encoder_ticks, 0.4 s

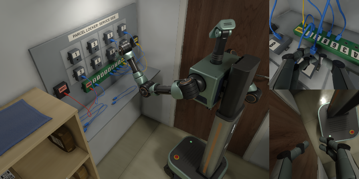R joints -50 5 136 2 -101 -77, 100 -257 664, -25 -4 -97, 14 99 -8, 27, tips 0 -23 145, 12 22 147, -12 21 146. L joints 59 5 87 17 -98 -61, 733 223 1123, 73 -20 -65, -17 87 -46, 0, tips 0 8 144, 12 -16 148, -12 2 141. Torso joints 620. Base. Camera -344 1012 1849, 59 -52 -62, -69 -72 -5
1480,2109,3600,2072,900,1167,27,0,-23,145,12,22,147,-12,21,146,2722,2106,3037,2240,936,1351,0,0,8,144,12,-16,148,-12,2,141,620,0,0,2048

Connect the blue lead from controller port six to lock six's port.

1480,2109,3600,2072,900,1167,27,0,-23,145,12,22,147,-12,21,146,2726,2099,3026,2232,943,1350,0,0,-5,137,12,3,140,-12,2,141,620,0,0,2048
